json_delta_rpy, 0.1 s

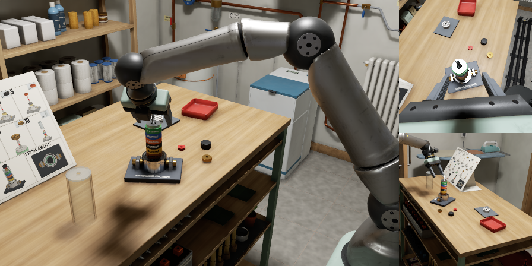R 643 57 196, 24 -56 -79, -91 -41 1, 72. Camera 14 778 651, 49 -74 -46, -82 -57 3

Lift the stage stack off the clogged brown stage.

{"arm": {"position": {"x": 7.0, "y": -2.3, "z": -19.4}, "rotation": {"roll": -1.7, "pitch": -1.0, "yaw": -0.7}}}
